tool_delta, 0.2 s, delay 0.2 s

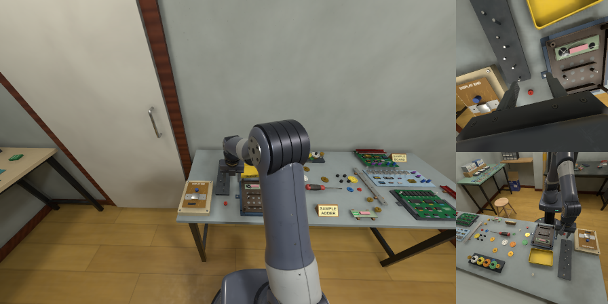R 20 602 505, 0 100 1, 100 0 -2, 58. Base. Camera 1504, 0 64 77, 100 0 0

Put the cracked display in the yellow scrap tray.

R518603510500500500500 B500500500
